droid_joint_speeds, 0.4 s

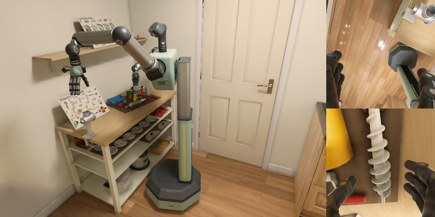R joints 95 69 -124 113 -55 -7 -16, 432 -354 89, 7 11 -99, -83 56 1, 84, tips 0 -51 145, 23 49 146, 0 50 147, -23 49 146. L joints -20 142 17 88 -79 48 -159, 496 459 489, 0 0 -100, 0 -100 0, 126, tips 0 76 145, 23 -74 147, 0 -74 147, -23 -74 147. Torso joints 842. Base. Camera -231 1555 886, 17 -89 -42, -98 -17 -5

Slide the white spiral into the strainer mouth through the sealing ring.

[-0.25, -0.12, -0.03, -0.18, 0.26, -0.06, -0.09, 0.46, 0.000, 0.003, 0.000, 0.000, -0.008, 0.000, 0.000, -0.012, 0.000, 0.000, -0.009, 0.000, 0.01, -0.01, 0.00, 0.01, 0.00, 0.00, 0.00, 0.00, 0.000, 0.000, 0.000, 0.000, 0.000, 0.000, 0.000, 0.000, 0.000, 0.000, 0.000, 0.000, 0.000, 0.000, 0.000, 0.000]
